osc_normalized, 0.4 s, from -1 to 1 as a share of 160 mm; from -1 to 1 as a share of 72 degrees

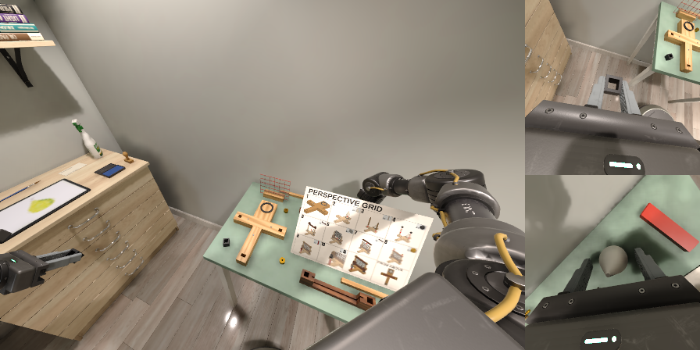R 439 -705 802, 9 -33 -94, -96 -26 0, 76. L 564 377 1027, 54 -48 -70, -66 -75 0, 26. Base. Head -23 39. Camera 129 -33 1522, 71 -30 -63, -39 -92 0

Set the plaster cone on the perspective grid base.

[0.002, -0.001, 0.003, -0.001, 0.001, -0.006, 0.35, 0.000, 0.000, 0.000, 0.000, 0.000, 0.000, 0.98, 0.000, 0.000, 0.000, 0.000, 0.000]
